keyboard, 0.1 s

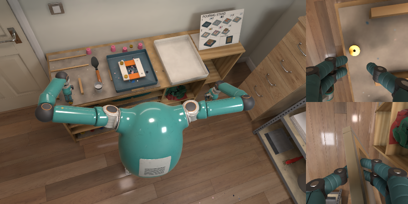R 634 1490 812, 0 100 1, -38 -1 92, 8, tips 0 -14 144, 12 13 146, -12 11 145. L -394 1382 719, 1 100 -1, -14 1 99, 33, tips 0 26 146, 12 -24 147, -12 -25 147. Base. Camera 1476, 11 88 46, 99 -13 0

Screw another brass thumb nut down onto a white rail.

R> x8 L> a3 f5 s2
